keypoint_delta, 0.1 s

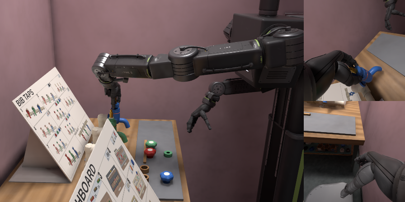R 231 595 1329, 8 84 -53, -88 31 36, 81, tips 13 -10 103, 18 89 104, 3 90 105, -11 90 102, -24 88 86. L -134 430 1183, 0 100 1, -14 1 -99, 24, tips 13 -19 104, 20 -57 106, 5 -56 105, -8 -35 47, -18 -35 43. Camera 570, 1 33 94, 100 -3 0

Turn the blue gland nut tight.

R500500500501500500501500500 L499500501508499492494500502t500500500i500498500m500499500r500500501l500501501
